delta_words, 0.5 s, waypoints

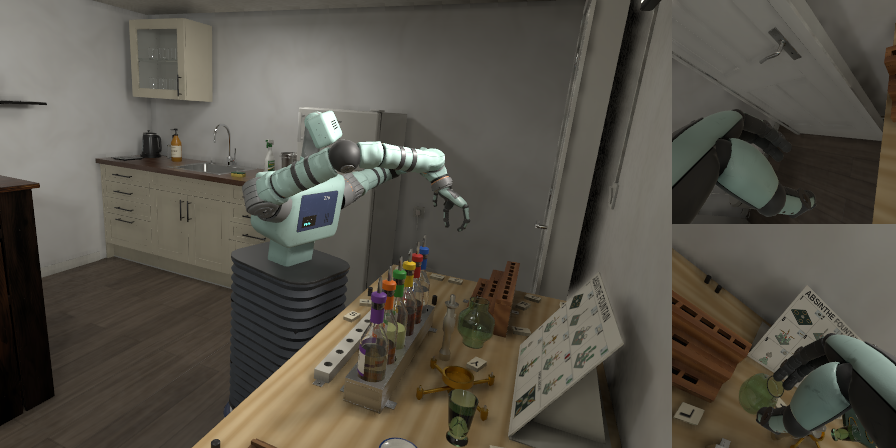R 380 317 1284, -1 100 1, 76 2 -65, 30, tips 13 18 104, 18 60 105, 3 60 105. L 439 334 1698, -1 100 1, -88 0 -47, 44, tips 13 -11 105, 18 -68 105, 3 -68 106. Base. Camera 1448, 2 25 97, 100 -6 0

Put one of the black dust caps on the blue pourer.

R left 2 down 40 away 2 tipaway 0 open 1t500500501i500500500m500501500 L left 2 down 43 away 1 tipaway 0 open 1t500500500i500500500m500500500 B500500500
